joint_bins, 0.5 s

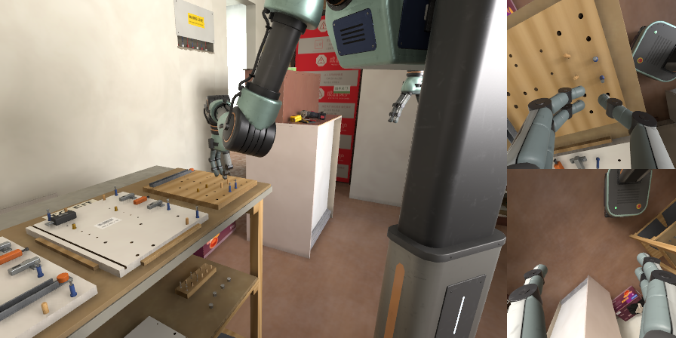R joints -16 87 130 78 -80 -50, 350 -382 279, 0 0 -100, 0 100 0, 126, tips 0 -75 146, 12 74 147, -12 74 147. L joints 4 17 98 20 -95 22, 462 317 100, 11 -4 -99, -94 -33 -9, 18, tips 0 18 145, 12 -17 147, -12 -17 146. Torso joints 900. Base. Camera -443 519 393, 90 -32 -29, -33 -94 0

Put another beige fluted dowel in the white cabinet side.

128 129 128 128 129 128 255 128 128 128 128 128 128 128 128 128 128 128 128 128 128 128 38 128 128 128 128 128 128 128 128 128 128 210 48 183
